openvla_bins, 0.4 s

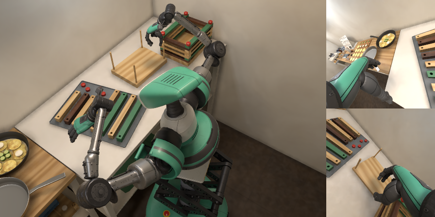R -42 -362 1568, 14 65 75, -93 -17 33, 39, tips 15 20 124, 23 74 125, 6 75 125, -10 40 66, -21 39 59. L -329 109 1220, 3 64 77, 99 -13 7, 96, tips 15 12 123, 21 -106 124, 4 -106 125, -13 -107 122, -28 -104 102. Base. Camera 1244, -3 -63 -77

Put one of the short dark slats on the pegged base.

51 160 109 132 129 130 106 128 128 128 128 128 128 128 128 128 128 128 128 128 128 128 128 128 128 128 128 128 255 128 128 128 128 128 128 128 128 128 128 128 128 128 128 128 128 128 128
